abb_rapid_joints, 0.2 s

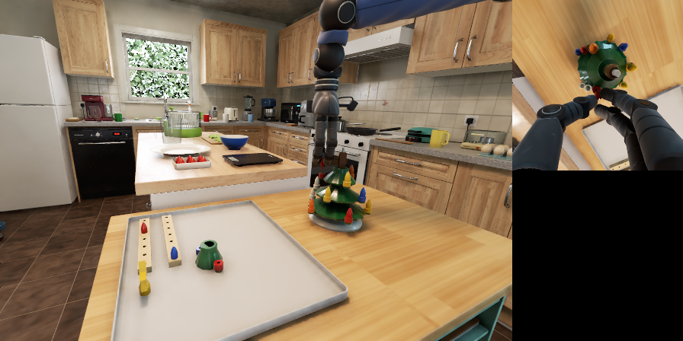R joints 122 47 -124 109 -74 19 16, 719 -331 185, -4 1 -100, -66 75 4, 0, tips 0 -11 176, 15 13 179, -15 5 175. Torso joints 663. Base. Camera 370 261 318, 69 -67 -26, -69 -72 3
MoveAbsJ [122.1,46.8,-124.4,109.0,-74.4,19.0,16.4], vmax, fine, tool0;
g_MoveTo 0.0;
Set_thumb [0.0,-11.2,176.3];
Set_index [15.2,12.6,178.8];
Set_middle [-15.2,4.8,175.3];
Set_torso [663.0];
Set_base [0.0,0.0,0.0];

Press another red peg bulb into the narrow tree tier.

MoveAbsJ [121.4,46.3,-124.6,107.5,-74.7,20.6,15.3], vmax, fine, tool0;
Set_thumb [0.0,-4.1,173.3];
Set_index [15.2,-0.1,173.9];
Set_middle [-15.2,4.2,175.0];
